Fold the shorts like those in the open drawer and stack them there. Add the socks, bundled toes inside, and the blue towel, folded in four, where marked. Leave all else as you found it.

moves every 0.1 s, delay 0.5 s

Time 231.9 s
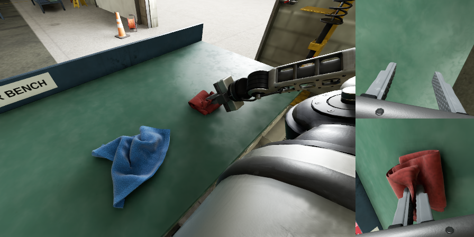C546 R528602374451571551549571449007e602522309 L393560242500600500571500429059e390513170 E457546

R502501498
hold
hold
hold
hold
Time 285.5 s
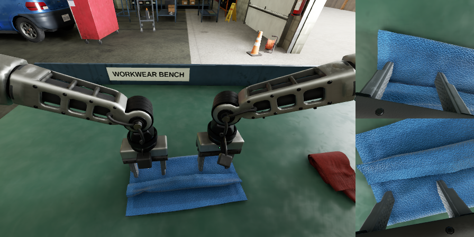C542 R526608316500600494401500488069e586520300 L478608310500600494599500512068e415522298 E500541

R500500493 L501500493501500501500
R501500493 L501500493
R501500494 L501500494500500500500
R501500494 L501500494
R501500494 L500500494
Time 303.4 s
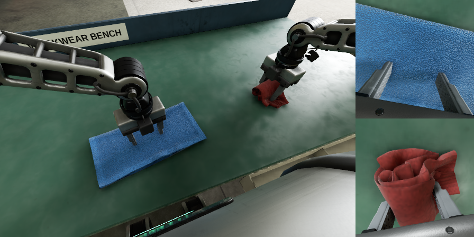C555 R579605354500600500547500412053e614528295 L476604306500600500588500547071e416517281 E480554

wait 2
R500500500500500500497
hold
R500501500501500501497
hold
R500500500500500500497
hold
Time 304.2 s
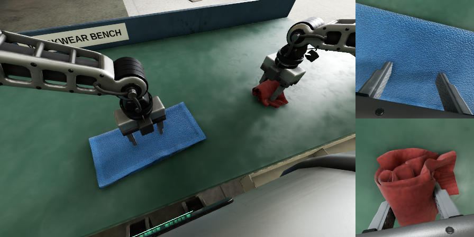C555 R579605354500600500547500412052e614528296 L476604306500600500588500547071e416517281 E480554

R500501500500500500497
R500501500
R500500500500500500497
hold
R500501500500500500497
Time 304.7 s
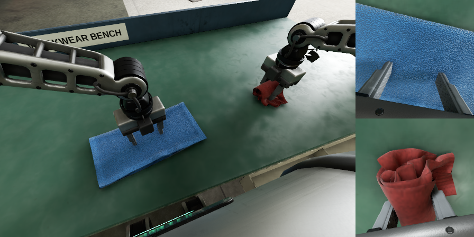C555 R579605354499600500547500412044e614528295 L476604306500600500588500547071e416517281 E480554

R500501500
R500500500500500500497
hold
R500501500500500500497
hold
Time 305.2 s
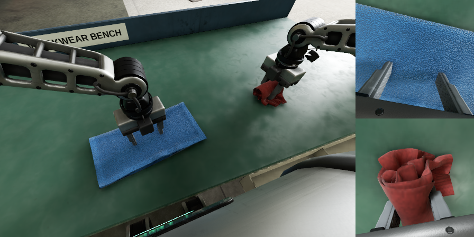C555 R579605354500600500547500412038e614528295 L476604306500600500588500547071e416517281 E480554

R500501500500500500497
hold
hold
hold
hold
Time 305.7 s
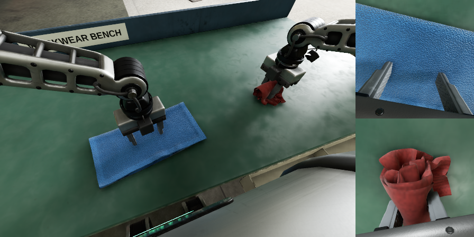C555 R579605354500600500547500412031e614528295 L476604306500600500588500547071e416517281 E480554

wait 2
L500502500
L500503500
L500503500
L500503500
L500504500
L500504500
L500504500
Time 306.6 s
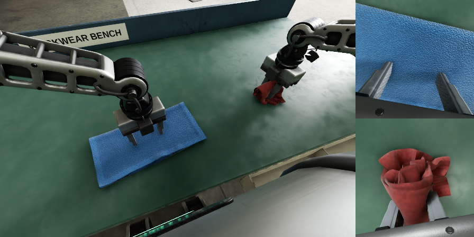C555 R579605354500600500547500412029e614528295 L476604306500600500588500547071e416518281 E480554

L500504500500500500490
hold
hold
hold
L499503500500500500490
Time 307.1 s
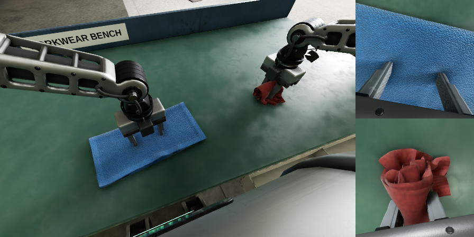C555 R579605354500600500547500412029e614528295 L476605306500600500588500547071e416518281 E480554

hold
L499503500499500500490
hold
L500503499500500500490
hold
L499503499500500500497
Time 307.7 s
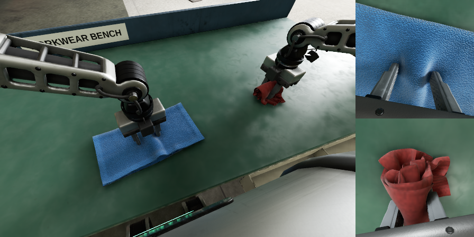C555 R579605354500600500547500412029e614528295 L476605306500600501588499547051e416519281 E480554

hold
L499503500499500500490
L500503500499500501490
L500503499500500501490
L500503499500500500500
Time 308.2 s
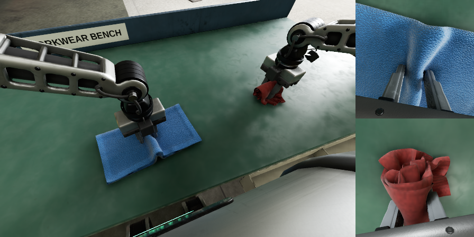C555 R579605354500600500547500412029e614528295 L476605306500600501588499547032e416519281 E480554

L499503499500500500493
L499503499499500500493
L499503500499500500495
L499503499500500500495
L499504499500500500495
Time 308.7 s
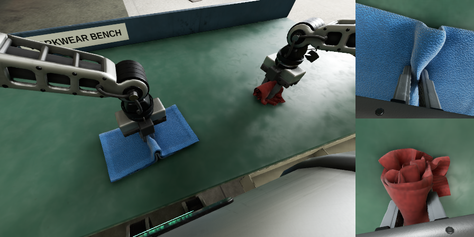C555 R579605354500600500547500412029e614528295 L476605306500600501588500547013e417519281 E480554

hold
hold
hold
hold
hold
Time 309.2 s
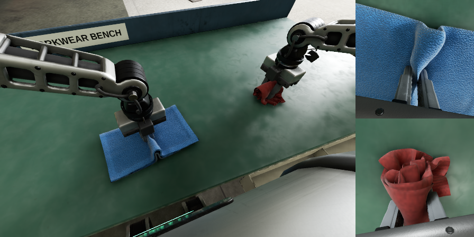C555 R579605354500600500547500412029e614528295 L476605306500600501588499547010e416519281 E480554

hold
R500498500 L499499499
R500496500 L499494499
R500493501 L500488500
R500491501 L500482500
R500490500 L499480500500500501500
R500489500 L500481500
R500489500 L500481500
R500489499 L500480500
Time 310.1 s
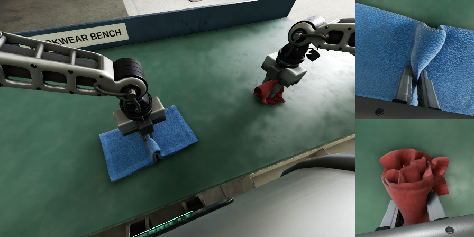C555 R579604354500600500547500412029e614528295 L476603306500600500588500547010e416518281 E480554

R498488499 L500479500
R496488498 L500479500
R494487497 L500479500
R493487496 L500479500
R491487496 L500479500
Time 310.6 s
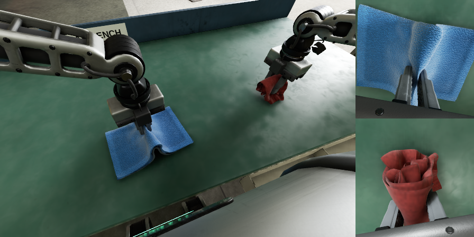C555 R579598354500600500547500412029e615527293 L476591306499600500588500547010e415511278 E480554

R491487495 L500480500
R490487494 L500482500
R490488494 L500483500
R489489495 L500486500
R489490495 L500488500
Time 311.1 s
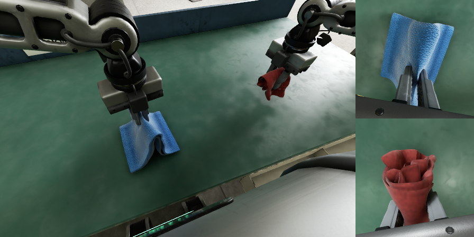C555 R575590352500600500547500412029e615527293 L476580306499600500588500547010e413505276 E480554

R488491494 L500489499
R487492493 L499490499
R486492492 L498491498
R485492492 L498491497
R484493492 L497492497
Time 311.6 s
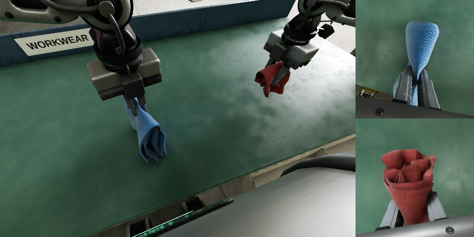C555 R570584349500600500547500412029e615526293 L476572306499600500588500547010e413502274 E480554

R484493492 L497494497
R485494492e496492504 L498496496
R486495493e497494505 L498497497
R489497494e497497504 L498497498
R493499496 L499498498
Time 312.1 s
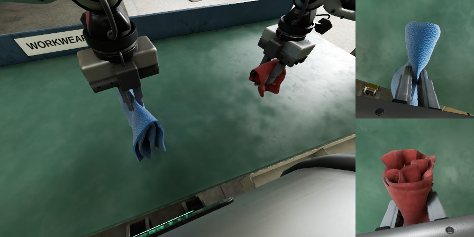C555 R563580345500600500547500412029e614525294 L475566305499600500588500547010e412499273 E480554

hold
R499499499 L500500500
R500500500
hold
hold
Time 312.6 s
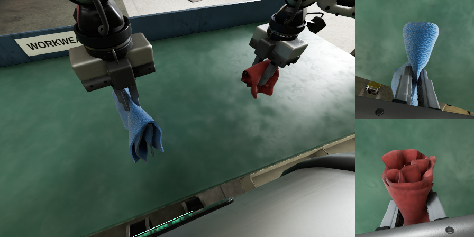C555 R555578341500600500547500412029e613523297 L474564303499600500588500547010e411498271 E480554

hold
hold
hold
hold
hold
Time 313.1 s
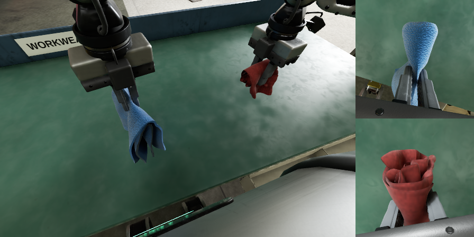C555 R555577341500600500547500412029e612523297 L474564303499600500588501547010e411498271 E480554

hold
hold
hold
hold
hold
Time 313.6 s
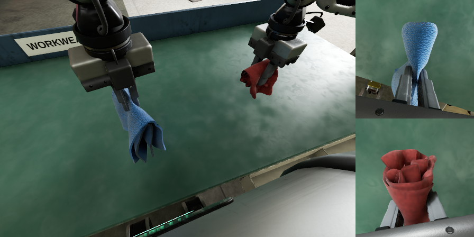C555 R555577341500600500547500412029e612523297 L474564303499600500588500547010e411498271 E480554

hold
hold
hold
hold
hold
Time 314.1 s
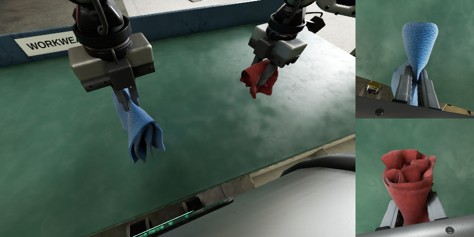C555 R555577341500600500547500412029e612523297 L474564303499600500588501547010e411498271 E480554

hold
hold
hold
hold
hold
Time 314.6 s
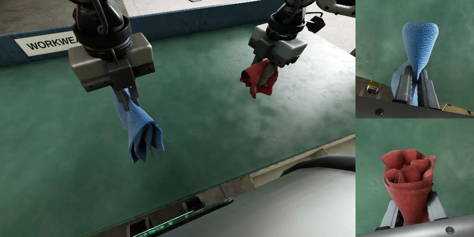C555 R555577341500600500547500412029e612523297 L474564303499600500588501547010e411498271 E480554

hold
hold
hold
hold
hold
hold
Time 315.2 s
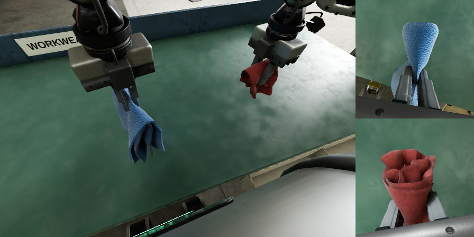C555 R555577341500600500547500412029e612523297 L474564303499600500588501547010e411498271 E480554

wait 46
B498500500
B497500500
B495500500
B494500500
B493500500
B492500500
B491500500
B490500500
B490500500
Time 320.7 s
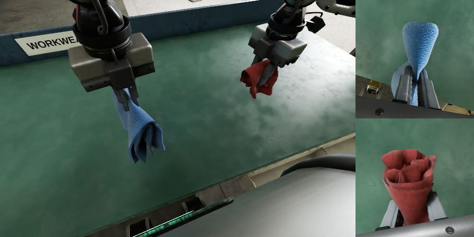C555 R555577341500600500547500412029e612523297 L474564303499600500588501547010e411498271 E480554

B490500500
B490500500
B491500500
B492500500
B493500500
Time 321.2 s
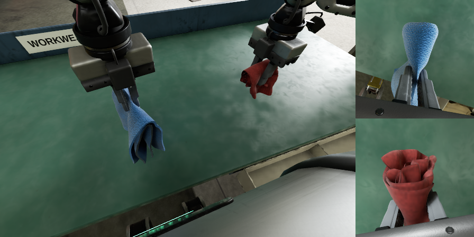C555 R555577341500600500547500412029e612523297 L474564303499600500588501547010e411498271 E480554

B494500500
B495500500
B497500500
B498500500
hold
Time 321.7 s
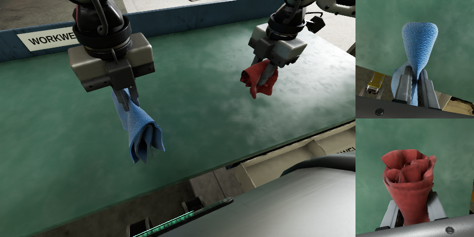C555 R555577341500600500547500412029e612523297 L474564303499600500588500547010e411498271 E480554

B498500500
B497500500
B495500500
B494500500
B493500500
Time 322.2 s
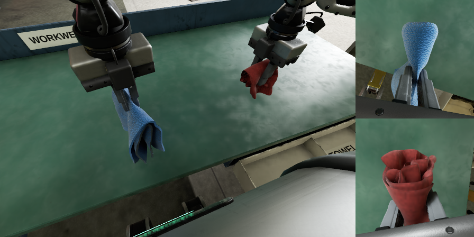C555 R555577341500600500547500412029e612523297 L474564303499600500588501547010e411498271 E480554

B492500500
B490500500
B490500500
B490500500
B490500500
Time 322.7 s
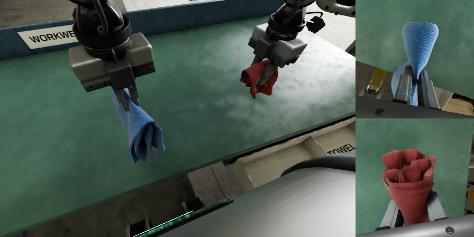C555 R555577341500600500547500412029e612523297 L474564303499600500588501547010e411498271 E480554

B490500500
B491500500
B492500500
B493500500
B494500500
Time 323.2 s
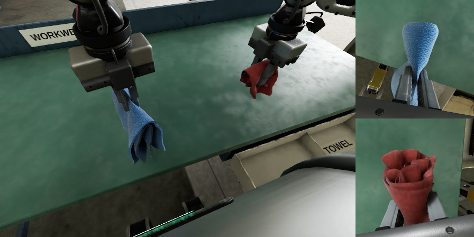C555 R555577341500600500547500412029e612523297 L474564303499600500588500547010e411498271 E480554

B496500501
B497500501
hold
hold
B498500499
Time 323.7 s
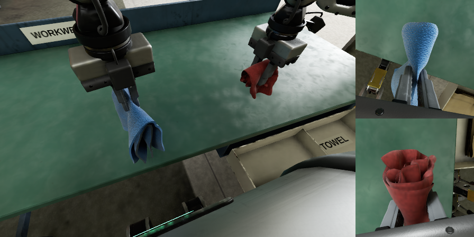C555 R555577341500600500547500412029e612523297 L474564303499600500588501547010e411498271 E480554

B496500500
B495500500
B494500500
B492500500
B491500500
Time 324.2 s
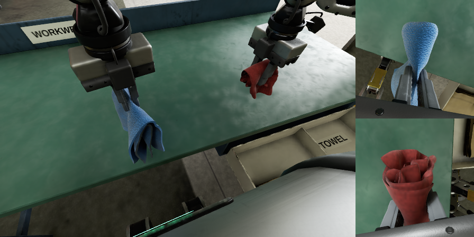C555 R555577341500600500547500412029e613523297 L474564303499600500588501547010e411498271 E480554

B491500500
B491500500
B490500500
B490500500
B490500500
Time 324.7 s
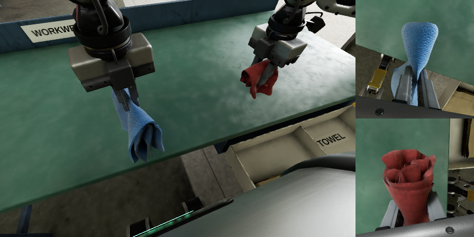C555 R555577341500600500547500412029e612523297 L474564303499600500588501547010e411498271 E480554

B491500500
B492500500
B493500500
B494500500
B496500500
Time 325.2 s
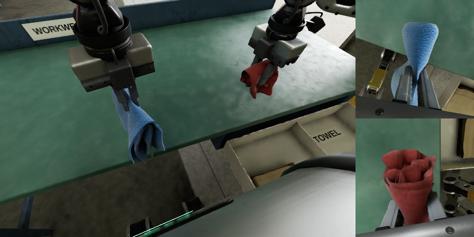C555 R555577341500600500547500412029e613523296 L474564303499600500588500547010e411498271 E480554

B498500500
hold
B499500500
B497500500
B496500500
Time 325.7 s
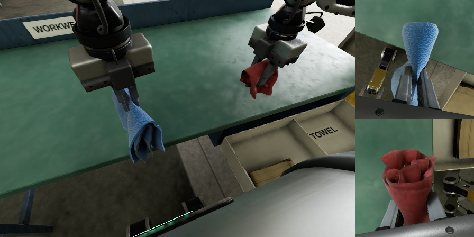C555 R555577341500600500547500412029e612523297 L474564303499600500588501547010e411498271 E480554

B495500500
B493500500
B492500500
B491500500
B491500500
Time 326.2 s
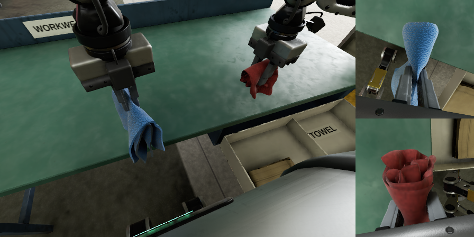C555 R555577341500600500547500412029e612523297 L474564303499600500588501547010e411498271 E480554

B490500500
B490500500
B490500500
B491500500
B491500500
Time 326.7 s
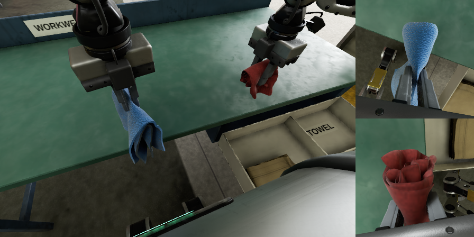C555 R555577341500600500547500412029e613523296 L474564303499600500588501547010e411498271 E480554

B492500500
B493500500
B495500500
B496500500
hold
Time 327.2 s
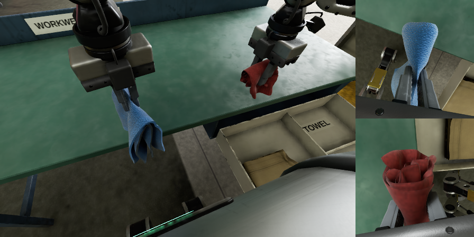C555 R555577341500600500547500412029e613523296 L474564303499600500588501547010e411498271 E480554

hold
B499500500
B497500500
B496500500
B494500500
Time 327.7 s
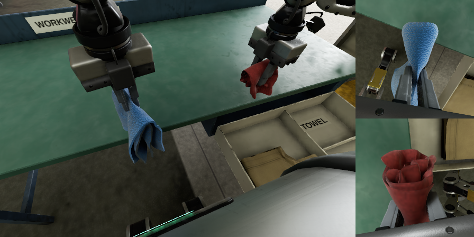C555 R555577341500600500547500412029e612523297 L474564303499600500588501547010e411498271 E480554

B493500500
B492500500
B491500501
B490500501
B490500500
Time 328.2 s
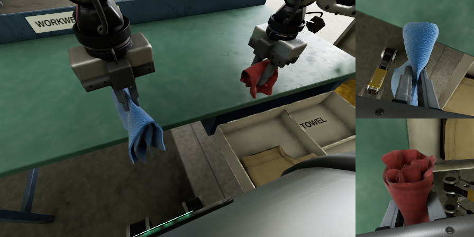C555 R555577341500600500547500412029e612523297 L474564303499600500588501547010e411498271 E480554

B490500499
B491500500
B491500500
B491500500
B492500500
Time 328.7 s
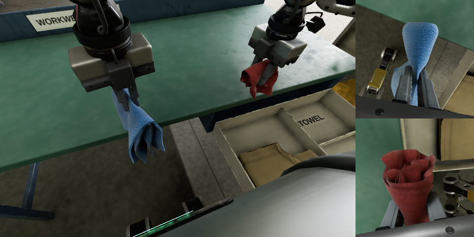C555 R555577341500600500547500412029e612523297 L474564303499600500588501547010e411498271 E480554

B494500500
B495500500
B497500500
B498500500
hold
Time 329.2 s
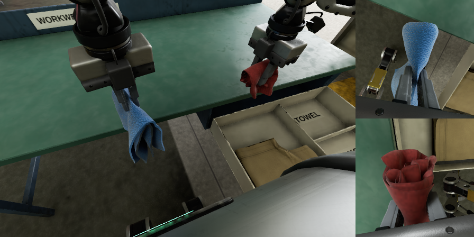C555 R555577341500600500547500412029e612523297 L474564303499600500588501547010e411498271 E480554

B499500500
B497500500
B495500500
B494500500
B493500500
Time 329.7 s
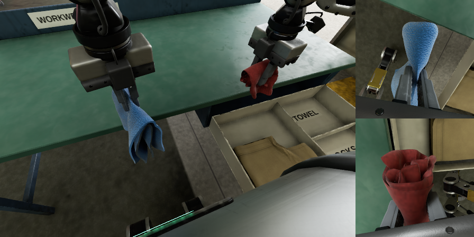C555 R555577341500600500547500412029e612523297 L474564303499600500588500547010e411498271 E480554

B492500500
B491500500
B490500500
B490500500
B490500500
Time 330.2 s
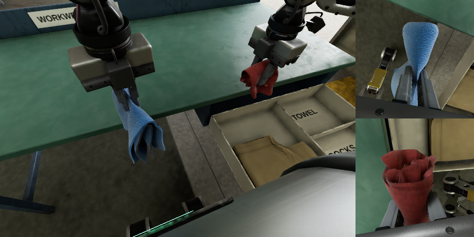C555 R555577341500600500547500412029e612523297 L474564303499600500588501547010e411498271 E480554

B490500500
B491500500
B492500500
B493500500
B494500500
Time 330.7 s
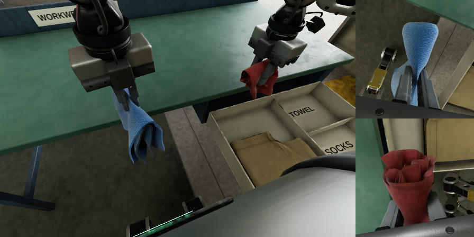C555 R555577341500600500547500412029e612523297 L474564303499600500588501547010e411498271 E480554

B495500500
B496500501
hold
B499500500
B498500499
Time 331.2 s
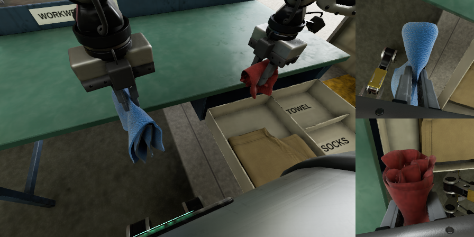C555 R555577341500600500547500412029e612523297 L474564303499600500588501547010e411498271 E480554

B495500500
B492500500
B491500500
B492500500
B493500500
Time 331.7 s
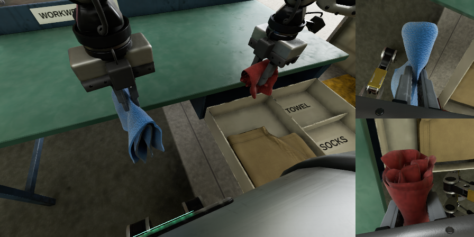C555 R555577341500600500547500412029e612523297 L474564303499600500588500547010e411498271 E480554

B495500500
hold
B497500504
B493500510
B487500516
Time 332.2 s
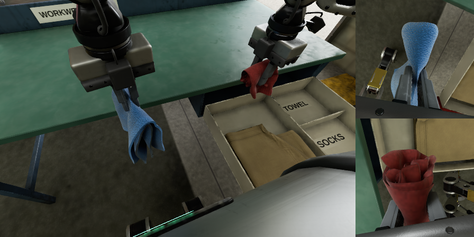C555 R555577341500600500547500412029e612523297 L474564303499600500588500547010e411498271 E480554

B482499523
B476499529
R499500500 L499500499500499500500 B471499536
B467499542
B463499547
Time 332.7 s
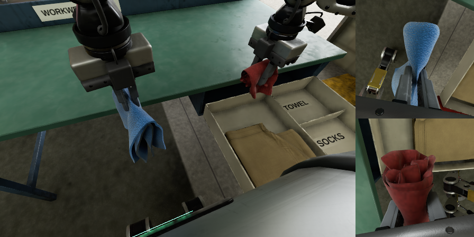C555 R555578341500600500547500412029e612523297 L474564303499600500588501547010e411498271 E480554

B458498552
L500499500500499500500 B454497558
B450497563
R500500500500499500500 B447497567
B444497570
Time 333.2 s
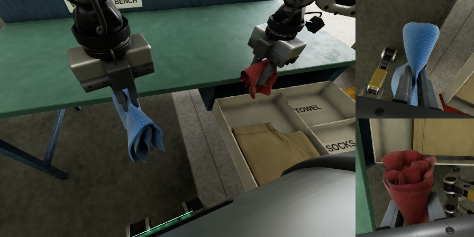C555 R555577341500600500547500412029e612523297 L474565303499600500588500547010e410498271 E480554

B442496574
R500499500 B440495577
B438495579
R500500500 B436495580
B435495582
